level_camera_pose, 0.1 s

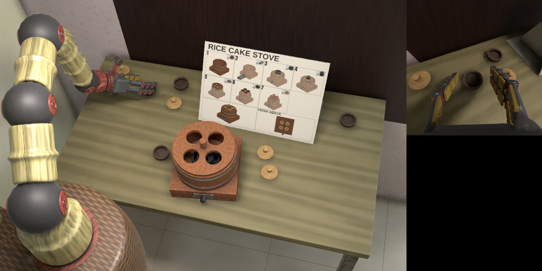R -340 1520 1197, 54 69 47, 74 -13 -66, 78. Base. Camera 2368, -7 85 53, 100 8 0
R415880549554569547574487434078 B500500500

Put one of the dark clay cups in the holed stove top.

R415881549
